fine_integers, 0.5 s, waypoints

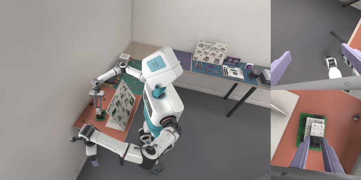R 536 -279 907, 7 32 -95, 98 -21 0, 30. L 532 256 1148, 0 0 -100, 0 -100 0, 128. Base. Camera 400 600 2029, -17 -67 -73, -98 21 4
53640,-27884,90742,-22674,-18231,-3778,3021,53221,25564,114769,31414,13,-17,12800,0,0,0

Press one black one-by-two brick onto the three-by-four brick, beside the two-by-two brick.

53622,-27873,90931,-22662,-18234,-3789,0,53186,25549,114849,31415,7,-2,12800,-12,-10,-5
